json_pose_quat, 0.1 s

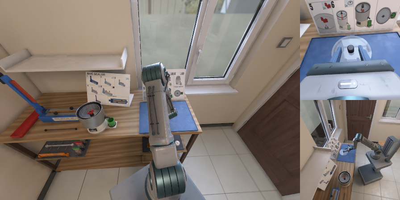R 513 -346 895, 76 -36 -54, -44 -90 0, 53. Base. Head -31 43. Camera -5 107 1587, 63 -38 -68, -51 -86 0
{"arm": {"position": [0.513, -0.346, 0.895], "rotation": [0.106, 0.856, -0.197, 0.466], "gripper": 0.053}, "base": [0.000, 0.000, 0.000], "head": [-0.538, 0.743]}

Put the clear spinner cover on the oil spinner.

{"arm": {"position": [0.517, -0.348, 0.891]}}
